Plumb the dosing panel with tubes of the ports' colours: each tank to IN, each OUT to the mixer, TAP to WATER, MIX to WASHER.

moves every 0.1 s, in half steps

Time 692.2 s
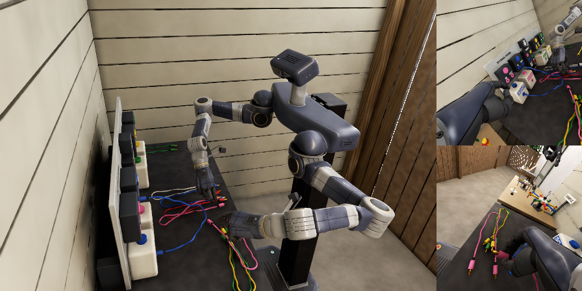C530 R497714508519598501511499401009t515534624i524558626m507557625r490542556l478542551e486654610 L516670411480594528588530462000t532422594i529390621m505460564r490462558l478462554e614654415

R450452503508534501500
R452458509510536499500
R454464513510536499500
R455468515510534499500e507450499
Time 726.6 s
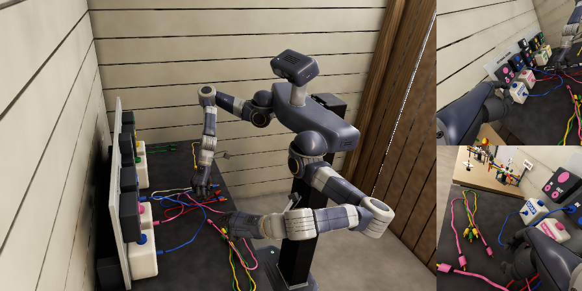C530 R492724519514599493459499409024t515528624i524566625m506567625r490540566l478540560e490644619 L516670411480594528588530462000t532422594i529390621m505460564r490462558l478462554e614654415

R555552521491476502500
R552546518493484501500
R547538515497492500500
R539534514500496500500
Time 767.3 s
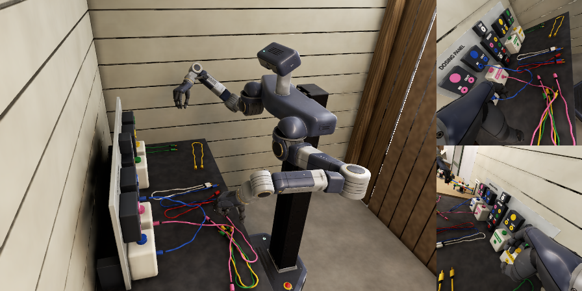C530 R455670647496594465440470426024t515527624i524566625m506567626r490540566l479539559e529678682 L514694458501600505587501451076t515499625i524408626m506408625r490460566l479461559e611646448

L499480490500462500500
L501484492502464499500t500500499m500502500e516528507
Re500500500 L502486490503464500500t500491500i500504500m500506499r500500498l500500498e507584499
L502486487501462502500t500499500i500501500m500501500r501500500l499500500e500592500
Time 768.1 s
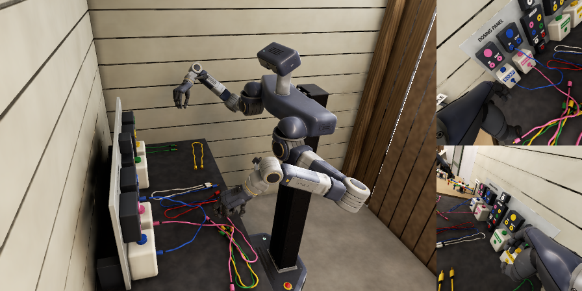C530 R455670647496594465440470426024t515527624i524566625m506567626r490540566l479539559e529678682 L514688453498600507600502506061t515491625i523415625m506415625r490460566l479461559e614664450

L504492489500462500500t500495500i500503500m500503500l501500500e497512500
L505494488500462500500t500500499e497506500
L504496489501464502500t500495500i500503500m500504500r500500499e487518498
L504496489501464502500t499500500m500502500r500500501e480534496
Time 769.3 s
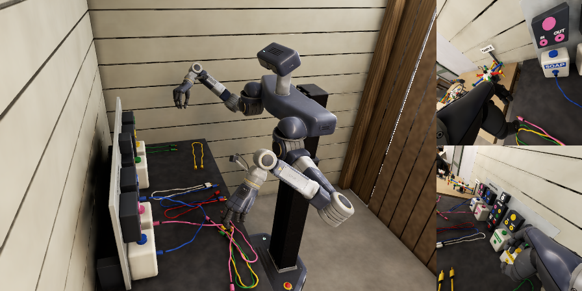C530 R455670647496594465440470426024t515527624i524566625m506567626r490540566l479539559e529678682 L516688445491599504560502580043t515481624i524423625m506423625r490460566l479461559e603676447

L507508486500462500500t500494500m500503500r500500499
L507510489500462500500t500501500i500502500r500500501
L507510489500462500500t500495499i500502500m500502500r500500499e478490487
L507512489498462501500t500501500i500503500m500502500r500500501e481486487
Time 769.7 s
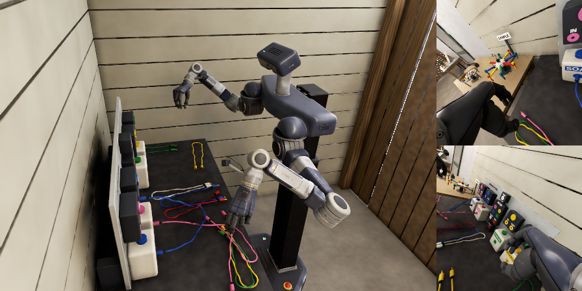C530 R455670647496594465440470426024t515527624i524566625m506567626r490540566l479539559e529678682 L517690442490599501534502594037t515478624i524426625m506426625r490460566l479461559e598675445

L507514489500462503500t500495499i500501500r500500499e488470486
L508514488501462502500t499500500i500502500m500503500r500500501e491454484
L508514488500464500500t500496500m500502500r500500499e489446484
L508516491500464500500t501491498i499505499m500504499r500500497l500500498e484444485
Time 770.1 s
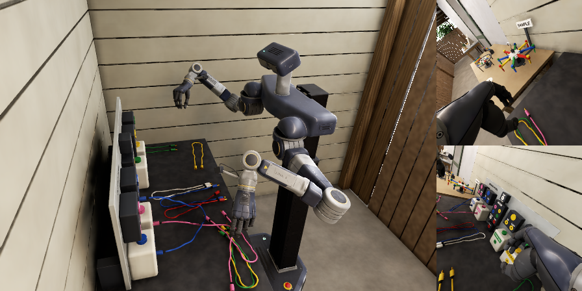C530 R455670647496594465440470426024t515527624i524566625m506567626r490540566l479539559e529678682 L518692440488599498510503600032t515476624i524428625m506429625r490460566l479461559e596666442

L508518491498462501500t500499500i500501500m500501500r499500500l500500501e480444486
L507518489500462503500t500495499i500503500m500504499r500500499l500500499e480448488
L509518489500462503500t499504501i501501501m500501501r500500502l500500501e477448491
L509520489500462500500t500499500i500501500m500501500e474450491
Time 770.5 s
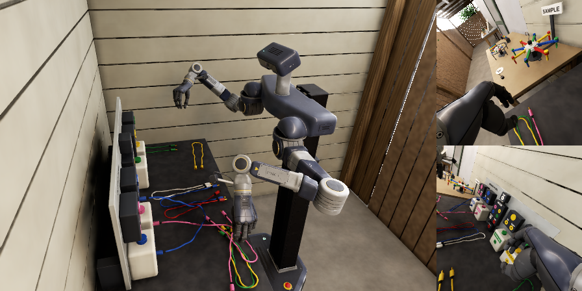C530 R455670647496594465440470426024t515527624i524566625m506567626r490540566l479539559e529678682 L519697437488599494478503597024t515471623i524431625m506432625r490460565l479461559e592654439

L509522489500462500500t501492498i499504499m500504499r500499499l500500499e468458493
L508524491498462501500t500498500i500502500m500501500r500500501l500500501e466458495
L509526492498462501500t500492498i500505499m500504499r500500498l500500499e468460496
L511524491498462501500t499506502i501500501m500499501r500500501l500500501e469464498
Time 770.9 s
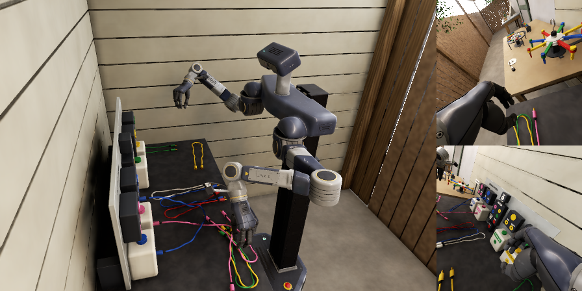C530 R455670647496594465440470426024t515527624i524566625m506567626r490540566l479539559e529678682 L521703435490599490451504587018t516467623i524434625m506434624r490460565l478461559e585645438

L511526491500462500500e469470498
L511528491500462500500i500498501e466466500
L511530491498462501500e464470501
L511530491498462501500e467476502
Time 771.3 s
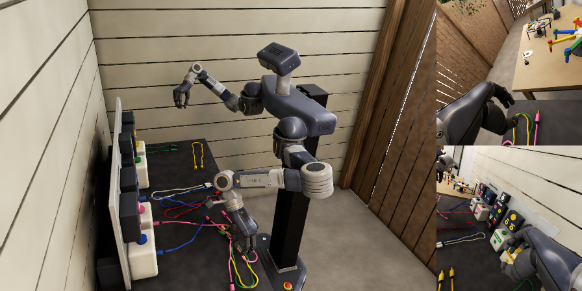C530 R455670647496594465440470426024t515527624i524566625m506567626r490540566l479539559e529678682 L523709433493599487428504569023t515472625i524434626m506434625r490460566l478461559e577638438

L512536490498464501500e475502498
L515544490498464501500e484540493
L522558489500470500500e498558491
L527570485500476500500e500554494
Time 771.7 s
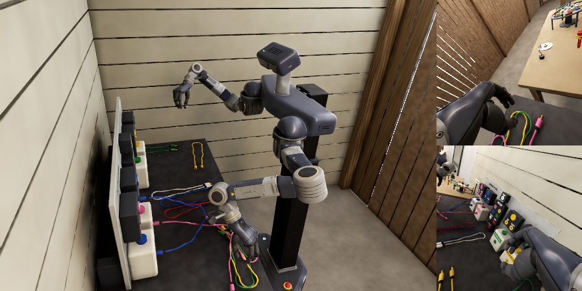C530 R455670647496594465440470426024t515527624i524566625m506567626r490540566l479539559e529678682 L526719430497599485412504547024t515473625i524434626m506434625r490459566l478461559e574644437

L528572487500486500500e503544497
L526566491e509536498
L522554492e510528499
L519542494e508520501
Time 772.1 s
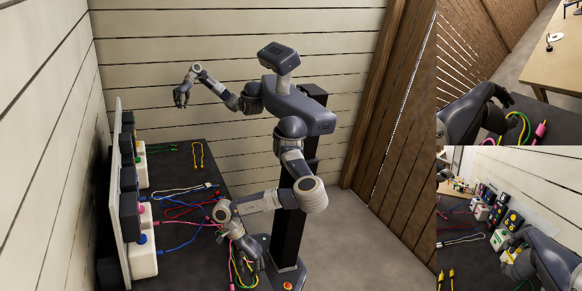C530 R455670647496594465440470426024t515527624i524566625m506567626r490540566l479539559e529678682 L531734428498599484409504542024t515473625i524434626m506434625r490459566l478461559e575652437

L513530497e506518500
L509518498e503510500
Le500504500
L503502500
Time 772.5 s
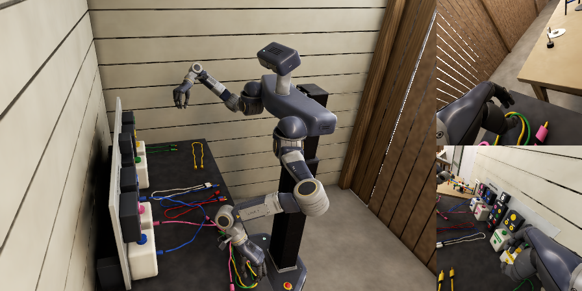C530 R455670647496594465440470426024t515527624i524566625m506567626r490540566l479539559e529678682 L533739427498599484409505542024t515473625i524434626m506434625r490459566l478461559e576655437

hold
hold
L494502502t500501500i500499500m500499500
L485504505t500502500i500498500m500498500
L472508508500504500500
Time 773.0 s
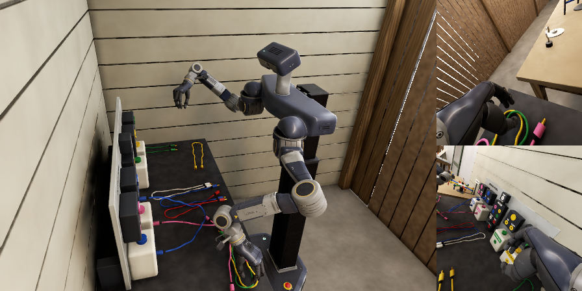C530 R455670647496594465440470426024t515527624i524566625m506567626r490540566l479539559e529678682 L531739428498599484409505542026t515474625i524433626m506433625r490459566l478461559e574656437

L461512510498506501500
L455516509500506503500
L457518511501506502500e456512504
L465518509500506500500
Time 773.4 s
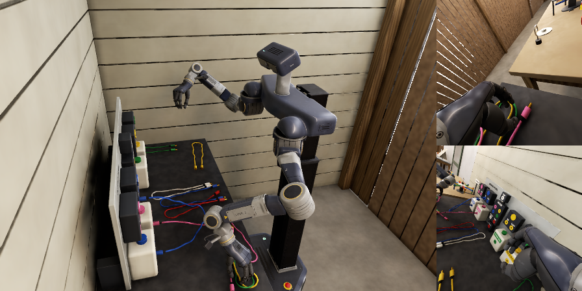C530 R455670647496594465440470426024t515527624i524566625m506567626r490540566l479539559e529678682 L521743430496599485412504547027t515474625i524432626m506432625r490459566l478461559e566659437

L478518505
L490518503500502500500
L496518501
L494514500498504501500
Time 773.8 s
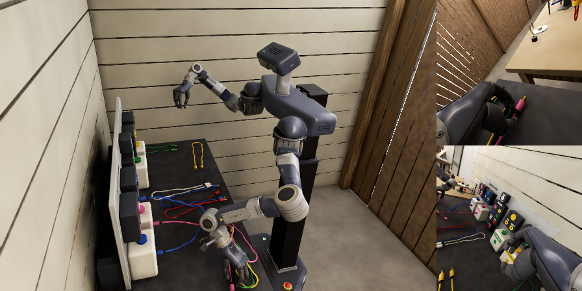C530 R455670647496594465440470426024t515527624i524566625m506567626r490540566l479539559e529678682 L518747430496599484412504548027t515474625i524432626m506432625r490459566l478461559e562662438

L489508499498506501500
L479502500500508500500
L472500501501510502500
L467502505501512502500
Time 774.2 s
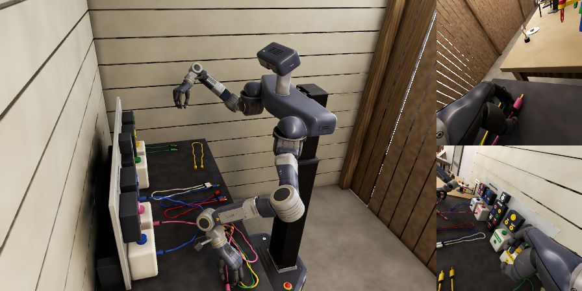C530 R455670647496594465440470426024t515527624i524566625m506567626r490540566l479539559e529678682 L514748430495599485415504553027t515474625i524432626m506432625r490459566l478461559e559663439

L467502505500514500500
L467500507500514500500e471496506
L468500512500516500500e471494506
L470500515500518500500
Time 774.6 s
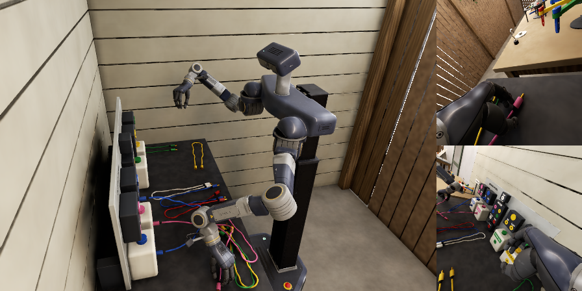C530 R455670647496594465440470426024t515527624i524566625m506567626r490540566l479539559e529678682 L505748433493599485423504563027t515474625i524432626m506432625r490459566l478461559e553663440

L472500516498518501500
L472500519498518501500
L473500521500520500500
L476500521500520500500
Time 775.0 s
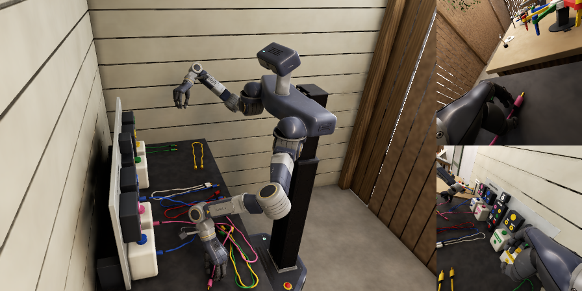C530 R455670647496594465440470426024t515527624i524566625m506567626r490540566l479539559e529678682 L498749437491599486433504574027t515474625i524432626m506432625r490459566l478461559e548663441

L480500520500518500500
L487500516501512502500
L493500511501508502500
hold
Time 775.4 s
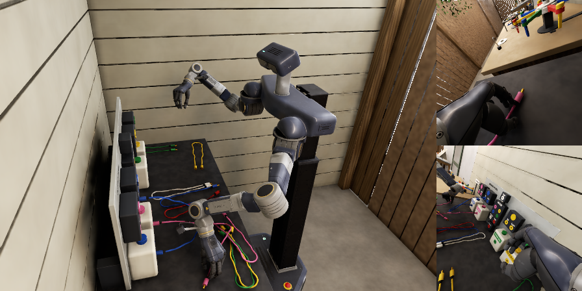C530 R455670647496594465440470426024t515527624i524566625m506567626r490540566l479539559e529678682 L496749440490599487439504579027t515474625i524432626m506432625r490459566l478461559e546663442

L501498502
hold
hold
L502496499
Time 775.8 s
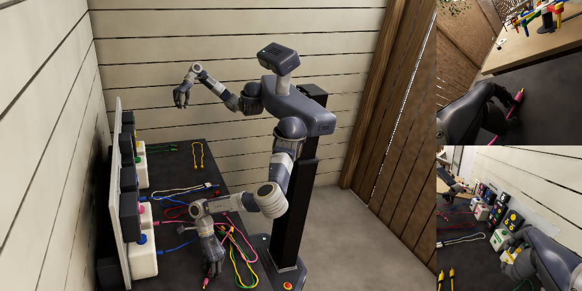C530 R455670647496594465440470426024t515527624i524566625m506567626r490540566l479539559e529678682 L495749440490599487439504580027t515474625i524432626m506432625r490459566l478461559e546663442

L504492499e497490500
L506488498500494500500
L507486496500488500500
L505488493500480500500
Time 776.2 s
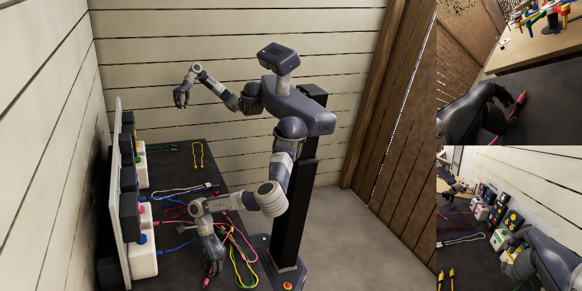C530 R455670647496594465440470426024t515527624i524566625m506567626r490540566l479539559e529678682 L496746439490599486435504576027t515474625i524432626m506432625r490459566l478461559e546661442

L503492492500474500500
L502496493500470500500
L502496493500468500500
L502496493500470500500e485506507
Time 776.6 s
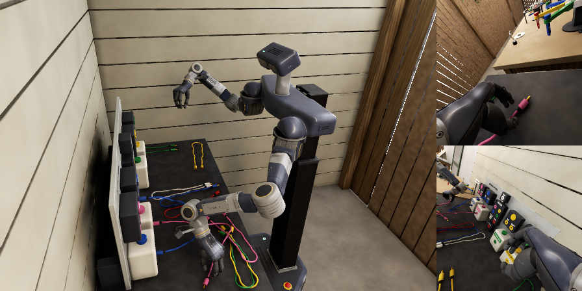C530 R455670647496594465440470426024t515527624i524566625m506567626r490540566l479539559e529678682 L497745438493599485421504561027t515474625i524432626m506432625r490459566l478461559e544664443

L502498493500472500500
L503498495500480500500
L503498497502488499500
L502498499500494500500
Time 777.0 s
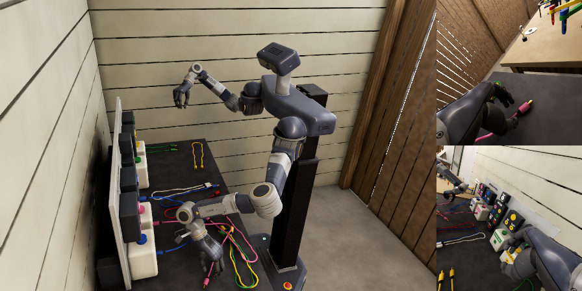C530 R455670647496594465440470426024t515527624i524566625m506567626r490540566l479539559e530678682 L497745437496599484412504547027t515474625i524432626m506432625r490459566l478461559e542665444

L502500499
hold
hold
L499502493i500501500m500501500
L497504487500498500500
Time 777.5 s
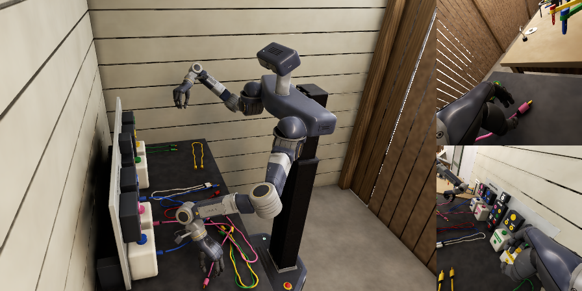C530 R455670647496594465440470426024t515527624i524566625m506567626r490540566l479539559e530678682 L496745436496599484412504547027t515474625i524432626m506432625r490459566l478461559e542665444

L496508483
L493512482500498500500
L495514488
L499516496
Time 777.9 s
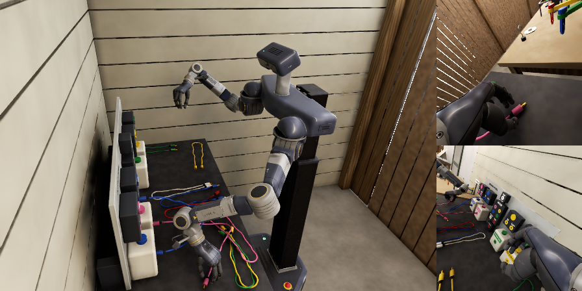C530 R455670647496594465440470426024t515527624i524566625m506567626r490540566l479539559e530678682 L495747433497599484411504545027t515474625i524433626m506433625r490459566l478461559e541667445

L502514499
L502508499
hold
Lt501499500
Lt501495500i500505500m500504500
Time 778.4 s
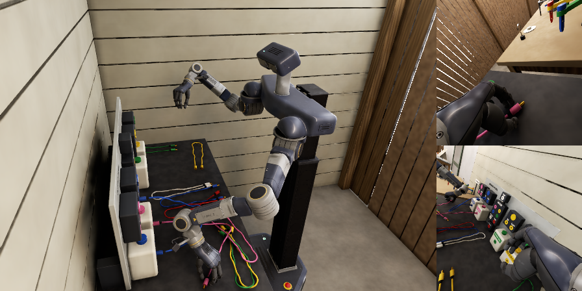C530 R455670647496594465440470426024t515527624i524566625m506567626r490540566l479539559e530678682 L495749433497599484411504546026t514474625i524433626m506433625r490459566l478461559e540668446

Lt501494500i500506500m500505500
Li500506500
Lt500495500i500506500m500505500
Lt500495500i500506500m500505500
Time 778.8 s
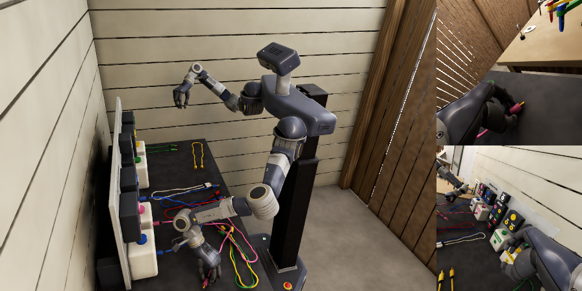C530 R455670647496594465440470426024t515527624i524566625m506567626r490540566l479539559e530678682 L495749433497599484411504546016t515469625i524439626m506438625r490459566l478461559e540668446

Lt500497500i500502500m500505500
Lt500500499m500505500
Lm500505500
Lm500505500
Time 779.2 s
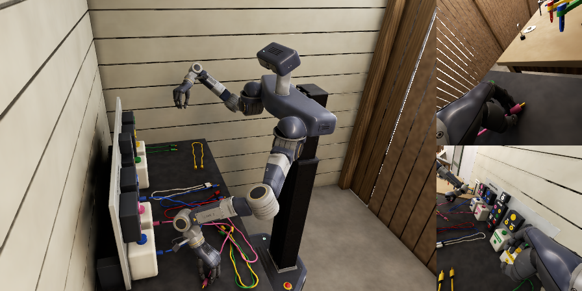C530 R455670647496594465440470426024t515527624i524566625m506567626r490540566l479539559e530678682 L495749433497599484411504546012t515469625i524440626m506444625r490459566l478461559e540668446

Lt500499500m500503500
Lt501490498i499506498m500502498r500500499l501500499
Lt501482495i498510497m500505497r500500497l501500497
Lt502476492i498512496m499508495
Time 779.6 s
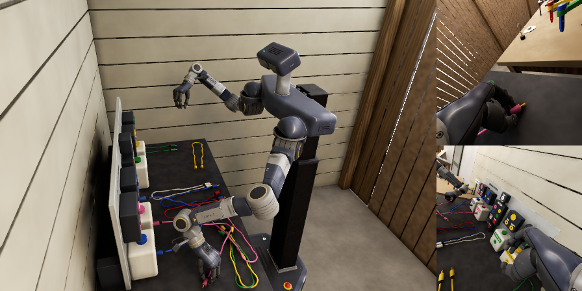C530 R455670647496594465440470426024t515527624i524566625m506567626r490540566l479539559e529678682 L495749433497599484411505546009t515468624i524442626m506445625r490460565l479461558e540668446

L503496500i498512496m499509495r500500497
L503490500r500500497l501500498
L502478499m500510495l501499498
L502466499i498512495r500500497l501499498e499478496
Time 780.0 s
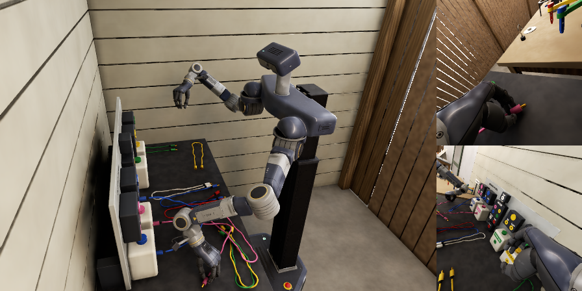C530 R455670647496594465440470426024t515527624i524566625m506567626r490540566l479539559e530678682 L495747432497599484411504546008t515467624i524442626m506446625r490460561l479461555e541667445

L503456500r500500497l500500498e502470493
L503450500e505474493
L503458500t503477492r500499497l500500498e502480496
L502472499e499486498
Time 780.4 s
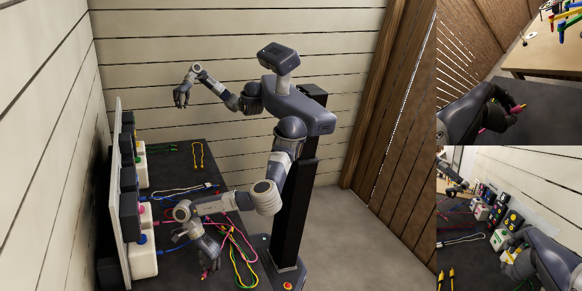C530 R455670647496594465440470426024t515527624i524566625m506567626r490540566l479539559e530678682 L495738433497599484411504546008t515468624i525443625m507446625r490460558l479460553e542661444

L502486499e497492500
Li497512496r499499499l500499499
hold
hold
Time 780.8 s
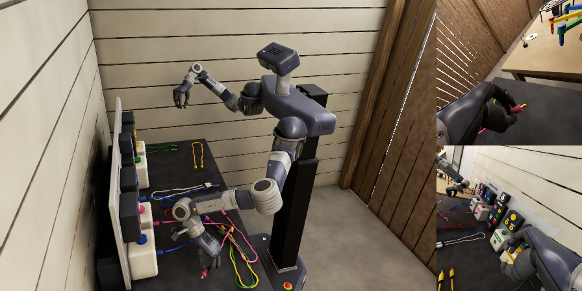C530 R455670647496594465440470426024t515527624i524566625m506567626r490540566l479539559e529678682 L495736432497599484411505546008t515467624i525443626m507445625r490458557l479460552e542660443

L498492501501504502500m498511495r500499499l500499499
L494484502502510506500
L480474501502518511500
L466468497505524515500
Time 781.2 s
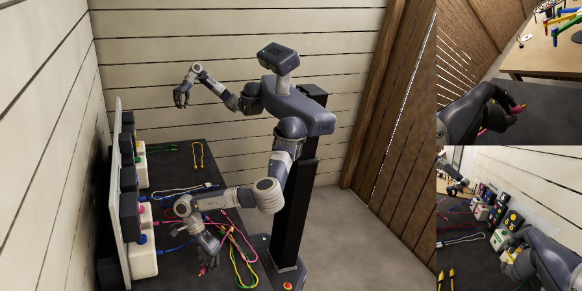C530 R455670647496594465440470426024t515527624i524566625m506567626r490540566l479539559e530678682 L493734433493599485414501550008t514467624i525443626m506446625r490458556l478458551e544657442

L449464493506528516500
L440462491507530518500e497476500
L435460495510530518500e497478500
L436458496510530518500e500482500
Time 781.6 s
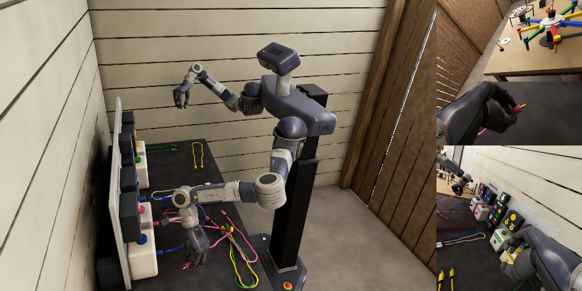C530 R455670647496594465440470426024t515527624i524566625m506567626r490540566l479539559e530678682 L479725432477597495429487569008t514468625i525443626m505446625r490458556l478458551e545652442

L440454501510530518500e500482500
L446448507511530516500e504482499
L455446515513530515500e509480498
L461444523512530514500
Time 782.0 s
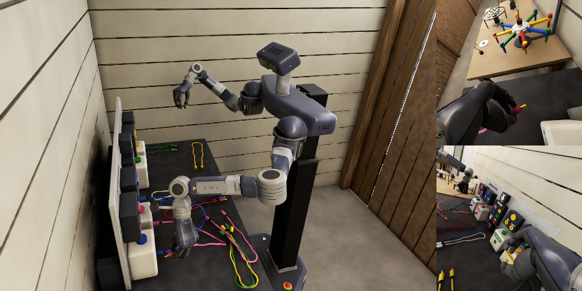C530 R455670647496594465440470426024t515527624i524566625m506567626r490540566l479539559e530678682 L466714434466594510449473581008t514468624i525443626m505446625r490458556l478458551e546648442

R503498500 L465444527512530514500
L468446527515530514500
L471452525515526511500
L471458522511522509500
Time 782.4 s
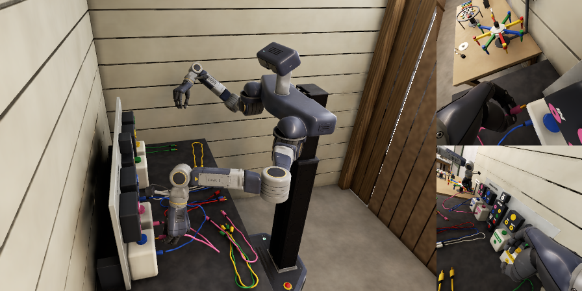C530 R455670647496594465440470426024t515527624i524566625m506567626r490540566l479539559e530678682 L459703440462589525468462587008t514468624i525443626m505446625r490458556l478458551e547646441

L472468519508516506500
L475478514505510503500e481490508
L482486507
L490492503
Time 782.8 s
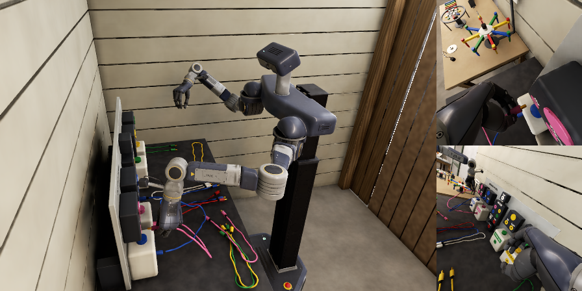C530 R455670647496594465440470426024t515527624i524566625m506567626r490540566l479539559e530678682 L452697444462586534479456587008t514467624i525443626m505446625r490458556l478458551e544644443

hold
hold
L503498500
hold
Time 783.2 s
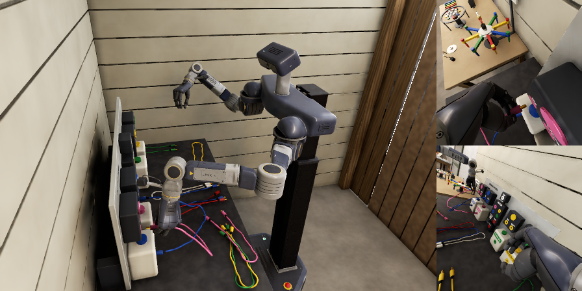C530 R455670647496594465440470426024t515527624i524566625m506567626r490540566l479539559e530678682 L451696444462586534479456587008t514467624i525443626m505446625r490458556l478458551e544644443

hold
hold
L497498497
L490498495502500499500
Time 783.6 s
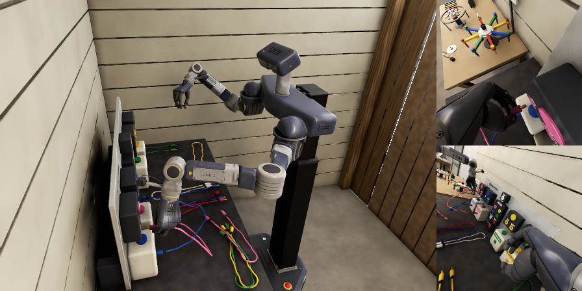C530 R455670647496594465440470426024t515527624i524566625m506567626r490540566l479539559e530678682 L450696444462586534479456587008t514467624i525443626m505446625r490458556l478458551e543644443

L486498493500500497500
L485498495500500497500
L488498495
L489498496500500497500
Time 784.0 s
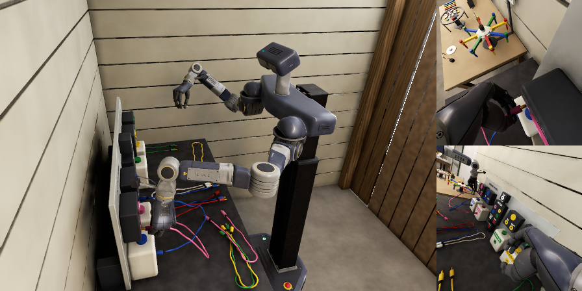C530 R455670647496594465440470426024t515527624i524566625m506567626r490540566l479539559e530678682 L447696443463586534478456587008t514467624i525443626m505446625r490458556l478458551e539644445

L490494495502502493500
L492492497502502487500
L490490498502502487500
L492492499502500490500
